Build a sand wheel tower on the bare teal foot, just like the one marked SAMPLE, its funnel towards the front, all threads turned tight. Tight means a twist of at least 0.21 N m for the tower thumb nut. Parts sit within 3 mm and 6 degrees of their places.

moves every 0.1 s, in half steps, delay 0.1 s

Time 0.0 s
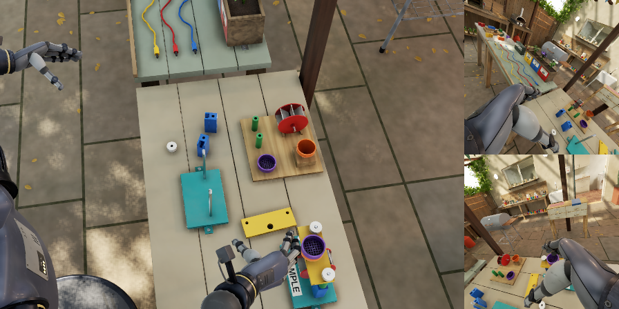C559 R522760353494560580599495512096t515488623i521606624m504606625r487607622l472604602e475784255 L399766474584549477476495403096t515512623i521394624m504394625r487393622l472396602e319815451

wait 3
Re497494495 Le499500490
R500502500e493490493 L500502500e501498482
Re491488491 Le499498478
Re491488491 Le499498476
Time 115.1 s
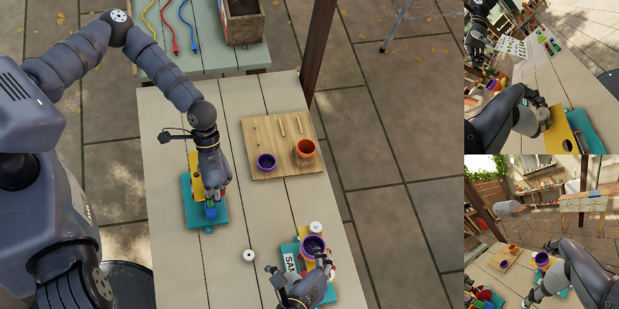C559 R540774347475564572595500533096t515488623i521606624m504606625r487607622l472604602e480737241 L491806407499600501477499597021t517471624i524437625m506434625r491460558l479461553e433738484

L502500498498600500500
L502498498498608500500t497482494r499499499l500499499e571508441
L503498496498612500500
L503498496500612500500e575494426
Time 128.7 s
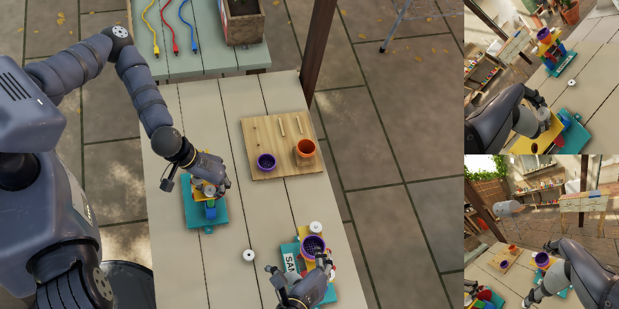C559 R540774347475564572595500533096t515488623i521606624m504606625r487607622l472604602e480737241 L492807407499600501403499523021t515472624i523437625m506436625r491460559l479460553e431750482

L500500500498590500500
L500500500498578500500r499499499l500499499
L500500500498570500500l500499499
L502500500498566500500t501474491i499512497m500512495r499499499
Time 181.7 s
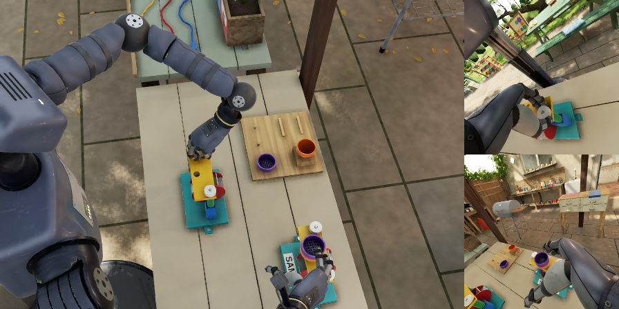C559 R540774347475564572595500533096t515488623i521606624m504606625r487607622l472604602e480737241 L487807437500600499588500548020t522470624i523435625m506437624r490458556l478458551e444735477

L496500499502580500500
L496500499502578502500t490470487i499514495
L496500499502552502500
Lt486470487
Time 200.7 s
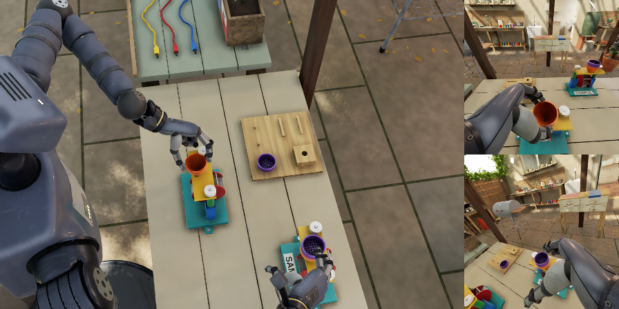C559 R540774347475564572595500533096t515488623i521606624m504606625r487607622l472604602e480737241 L482795422526581447409503459050t514486624i524420625m506421625r490457556l478458551e393738495

L500506502
L500508500
L500508500
hold
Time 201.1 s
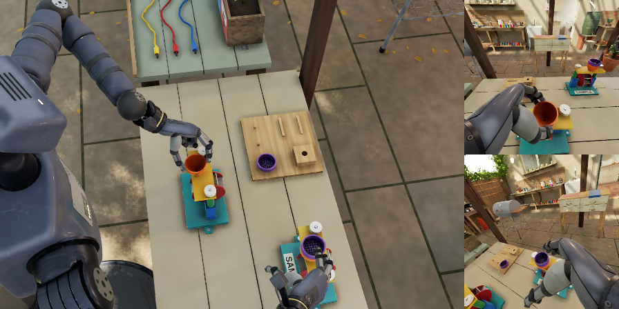C559 R540774347475564572595500533096t515488623i521606624m504606625r487607622l472604602e480737241 L482796422526581447409503459050t514486624i524420625m506421625r490457556l478458551e393739495

Lt502482498
hold
hold
L500510500502500498500
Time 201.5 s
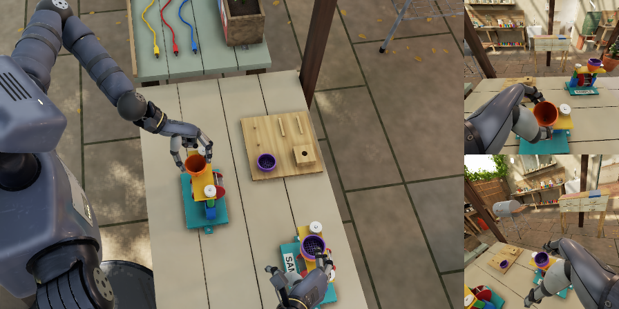C559 R540774347475564572595500533096t515488623i521606624m504606625r487607622l472604602e480737241 L482797423526581447409503459051t514486624i524420625m506421625r490457556l478458551e393739495

L500518500504500499500
L500520500
L500516500502500500500
L500510500502500500500
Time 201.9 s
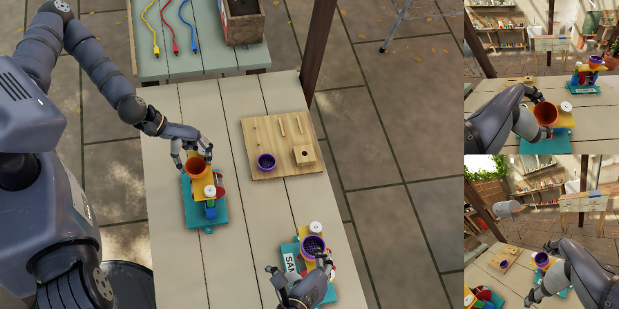C559 R540774347475564572595500533096t515488623i521606624m504606625r487607622l472604602e480737241 L482800423527582449409504459051t515486624i524420625m506421625r490457556l478458551e393741494

hold
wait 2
L500498498
L501498496
hold
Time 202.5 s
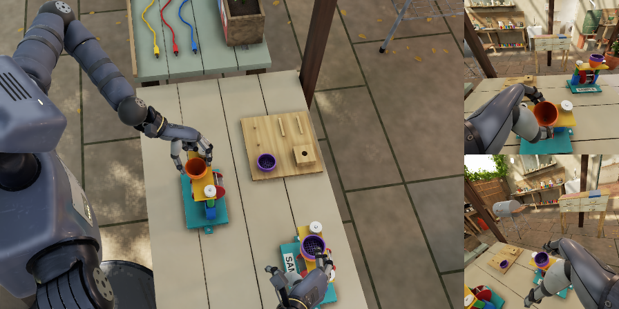C559 R540774347475564572595500533096t515488623i521606624m504606625r487607622l472604602e480737241 L482801423526582449409504459051t515486624i524420625m506421625r490457556l478458551e394742494

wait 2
Lt501491499i500505500m500504499
Lt500501500i500501500m500501500
Lt500502500i500499500m500499500
Lt500502500i500497500m500497500
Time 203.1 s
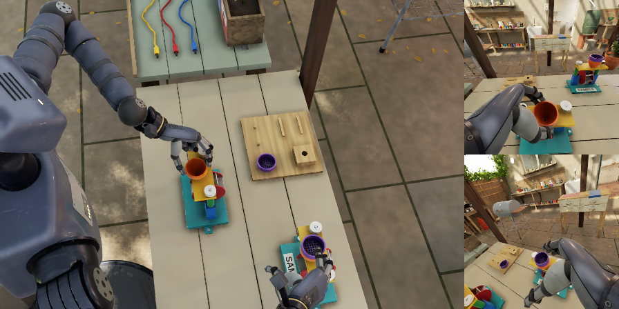C559 R540774347475564572595500533096t515488623i521606624m504606625r487607622l472604602e480737241 L482801422526582449409504459052t515487624i524420625m506421625r490457556l478458551e394742494

Lt500503500i500496500m500496500
Lt500505500i500495500m500495500r500501502l500501501
Lt500503500i500497500r500503504l501502505
Lr500501505l500501504
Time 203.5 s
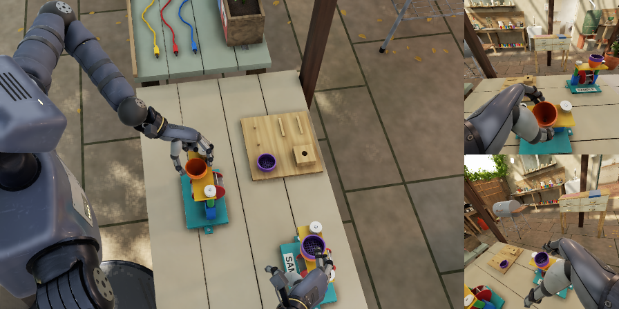C559 R540774347475564572595500533096t515488623i521606624m504606625r487607622l472604602e480737241 L482801422526582449409504459060t514491624i524416625m506417625r490457556l478459551e394742494

L497492504t501504500i500496500m500495500r500501503l501502504
L492478513r500500502l501501504
L487462522t500503500r500500502l501501504
L481448532t500501500r500500502l500499503
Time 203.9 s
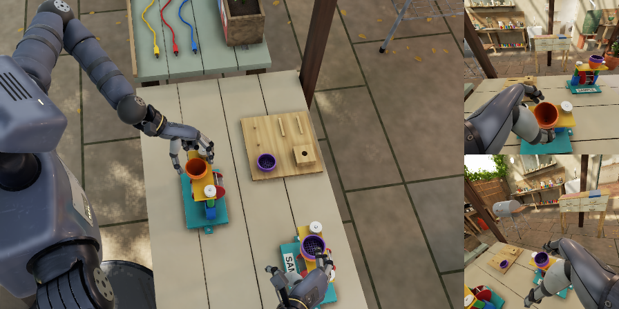C559 R540774347475564572595500533096t515488623i521606624m504606625r487607622l472604602e480737241 L481799423526582449409504459069t515495624i524412625m506411625r490459561l478461556e392740495

L484456528r500500502l500500502
L492478513r500500502
Lr500500502
hold
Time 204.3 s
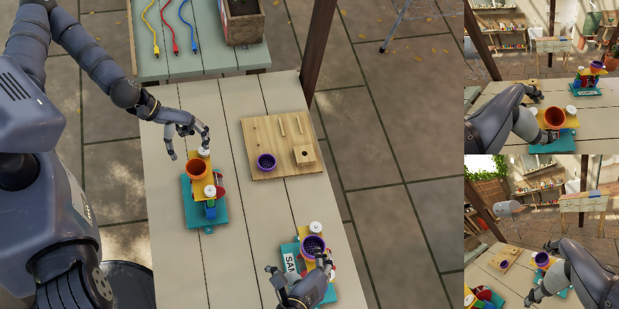C559 R540774347475564572595500533096t515488623i521606624m504606625r487607622l472604602e480737241 L478790428527582449409504459071t515496624i524411625m506410625r490459564l478461559e385734496

Lr500501501
Lr500501501
L503498505500498500500t500502500i500498500m500498500
L533494525498496500500
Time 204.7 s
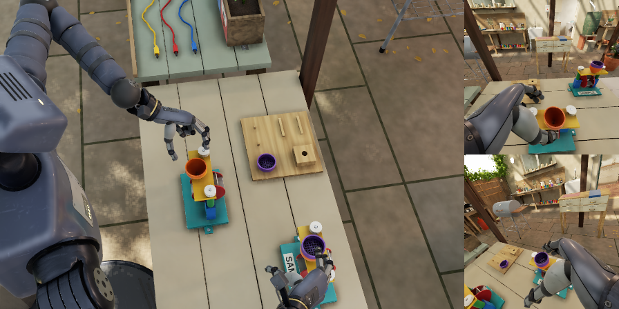C559 R540774347475564572595500533096t515488623i521606624m504606625r487607622l472604602e480737241 L479790428526582449409504459071t515496624i524411625m506410625r490460566l478461560e385734496

L564490546498492500500e534488503
L581500556498492500500
L585514559496492499500
L583528556496492499500
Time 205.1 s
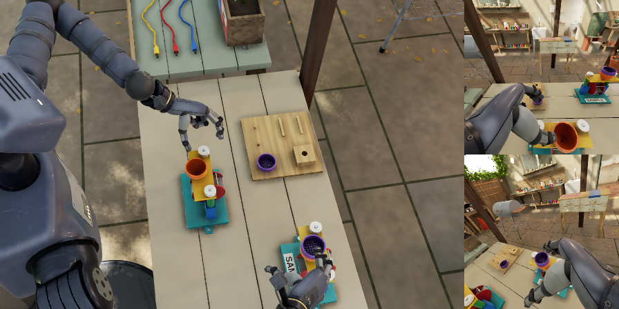C559 R540774347475564572595500533096t515488623i521606624m504606625r487607622l472604602e480737241 L490790436529581449411504455074t515498624i524409625m506409625r490460566l478461560e391732496

L577536553498492500500
L576544551498492500500
L574552549498492500500e560520488
L572558547498492500500e559522486
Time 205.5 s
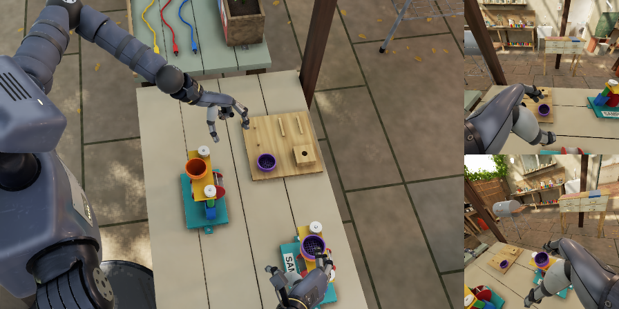C559 R540774347475564572595500533096t515488623i521606624m504606625r487607622l472604602e480737241 L507797448531580449413502450074t515498624i524409625m506409625r490460566l478461560e402736495

L570562544498490500500e561530480
L565570538498490500500e558540476
L558576532498490498500e553548471
L547584523496490497500e545560466
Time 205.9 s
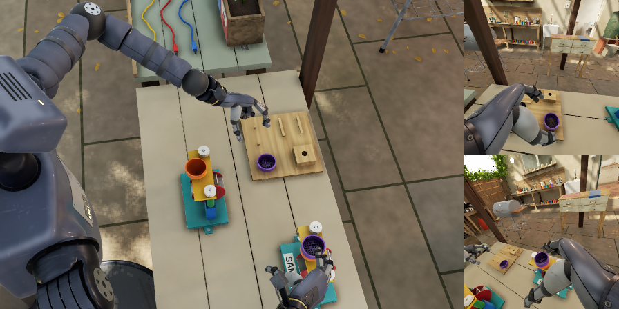C559 R540774347475564572595500533096t515488623i521606624m504606625r487607622l472604602e480737241 L523811458535579449416501445074t515498624i524409625m506409625r490460566l478461560e416741491

L533588509496488499500
L506580487496488499500
L484560473498490500500
L480532481500492500500
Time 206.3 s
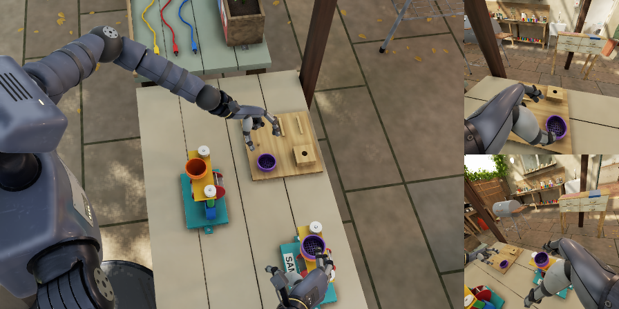C559 R540774347475564572595500533096t515488623i521606624m504606625r487607622l472604602e480737241 L530828459539577449421500439074t515498624i524409625m506409625r490460566l478461560e422755484

L491510493
hold
hold
L510516489
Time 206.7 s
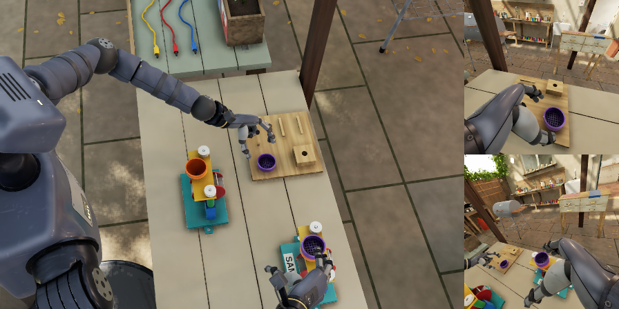C559 R540774347475564572595500533096t515488623i521606624m504606625r487607622l472604602e480737241 L528832457541577451423500436074t515498624i524409625m506409625r490460566l478461560e419761482

L517530478498502500500t500496500i500504500m500504500
L520536475i500502500m500502500
L517532478t500497500i500503500m500503500
L515526482t500495500i500503500m500503500
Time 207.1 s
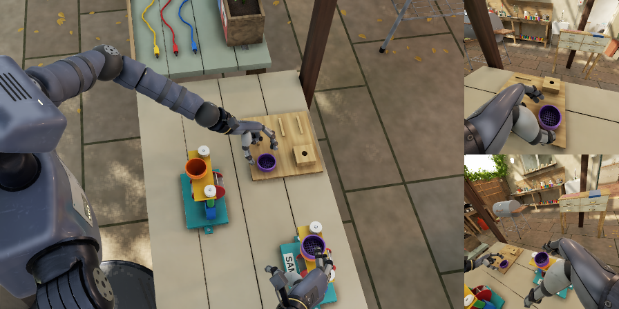C559 R540774347475564572595500533096t515488623i521606624m504606625r487607622l472604602e480737241 L531837454540576450422499437069t515495624i524411625m506411625r490460566l478461560e423765478

L510520487t500489500i499506500m500506500r500499498l501499498
L505510493t499500500i499500500m500501500r500499500l501500500
Lt500504500i500498500r500500501
Lt500506500m500497500l500500501
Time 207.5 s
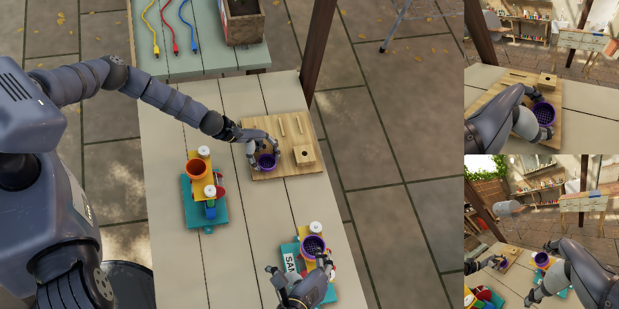C559 R540774347475564572595500533096t515488623i521606624m504606625r487607622l472604602e480737241 L533842450540576450422499437058t515488625i523415625m506415625r490459565l479461559e425769474

Lt500496500i500504500m500504500
Lt500496500i500505500
Lt500496500i500505500m500505500
Lt500496500i500505500m500505500
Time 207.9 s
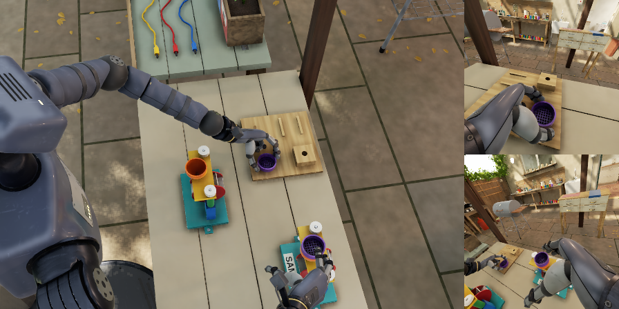C559 R540774347475564572595500533096t515488623i521606624m504606625r487607622l472604602e480737241 L533842451540576450422499437058t515490625i523416625m506417625r490460566l479461560e425769474

Lt500496500i500505500m500505500
Lt500501500i500505500m501500500
Lt500498500i500501500m500501500
Lt501490499i500503499m500504499r500500498l500500498
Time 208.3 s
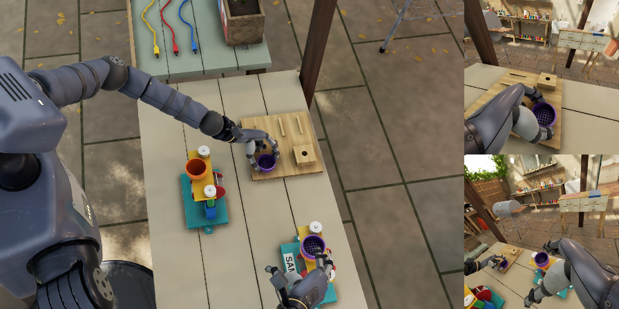C559 R540774347475564572595500533096t515488623i521606624m504606625r487607622l472604602e480737241 L533842451540576450422499437054t515489625i524421626m506420625r490460566l479461560e425769474

Lt501482498i499506499m500507499r500500497
Lt501482497i499508499m500508498r500500497l501500497
Lt501482497i499509499m500510498r500500497
Li499510499r500500497l501499497
